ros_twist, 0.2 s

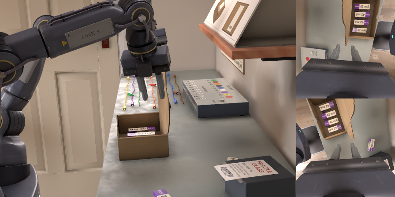R 534 -170 198, 17 31 -94, 97 -24 10, 32. L 568 155 196, 13 -34 -93, -99 0 -14, 35. Base. Camera 449 -1258 483, 6 96 -26, 100 -8 -5

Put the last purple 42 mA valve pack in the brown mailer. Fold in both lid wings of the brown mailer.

right_twist: {linear: {x: 0.109, y: 0.010, z: -0.011}, angular: {x: 0.01, y: -0.13, z: 0.76}}
right_gripper: {position: 0.032}
left_twist: {linear: {x: 0.002, y: -0.001, z: -0.001}, angular: {x: 0.00, y: 0.00, z: 0.00}}
left_gripper: {position: 0.035}
cmd_vel: {linear: {x: 0.000, y: 0.000}, angular: {z: 0.00}}
